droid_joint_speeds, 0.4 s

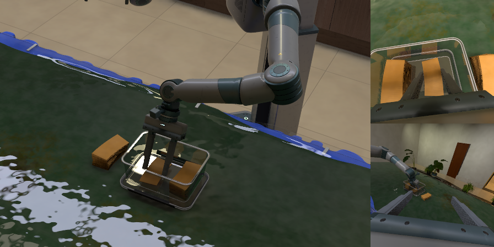R joints 50 20 -21 114 -99 75 -18, 616 8 1101, 24 93 -29, 97 -23 7, 128. L joints 82 72 -101 109 -127 73 95, 583 552 782, 31 34 -89, 74 -67 0, 57. Torso joints 633. Camera 968 1912 2137, -25 -73 -64, -95 29 5

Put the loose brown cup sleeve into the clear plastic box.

[0.00, 0.00, 0.00, 0.00, 0.00, 0.00, 0.00, 0.00, -0.02, -0.01, -0.01, -0.02, -0.01, -0.02, 0.01, 0.45, 0.000]
